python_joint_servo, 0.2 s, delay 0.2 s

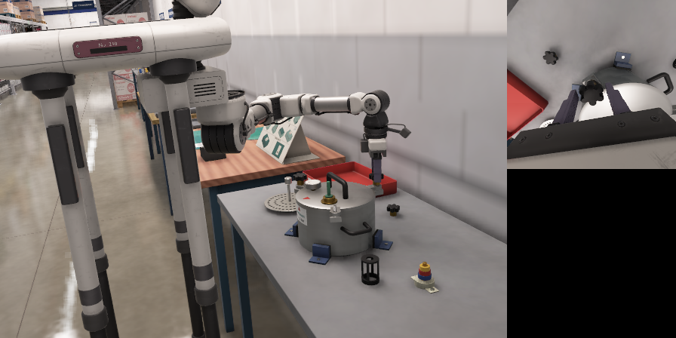R joints -56 90 86 112 89 94 148, 698 3 184, 0 0 -100, -41 -91 0, 51. Torso joints 683. Base. Camera -26 -1242 660, 25 92 -29, 95 -29 -9
arm.servo_j([-0.985, 1.567, 1.506, 1.963, 1.551, 1.636, 2.582])
arm.gripper.move(0.051)
torso.move(0.683)
base.move(0.000, 0.000, 0.000)

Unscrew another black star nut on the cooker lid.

arm.servo_j([-0.985, 1.567, 1.506, 1.963, 1.551, 1.636, 2.600])
arm.gripper.move(0.029)
